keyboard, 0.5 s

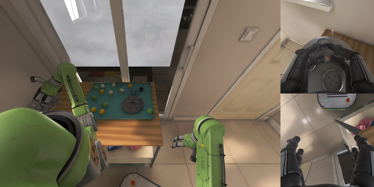R 252 614 174, 0 100 0, -91 0 42, 126, tips 18 -74 147, 18 74 147, -18 74 147, -18 -74 147. L -573 448 378, -74 56 -36, -43 1 90, 0, tips 18 7 142, 18 -4 141, -18 -17 145, -18 17 145. Base. Head 25 46. Camera 674, 0 72 70, 100 0 0

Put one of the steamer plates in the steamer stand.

L> a110 r14 s32 q9
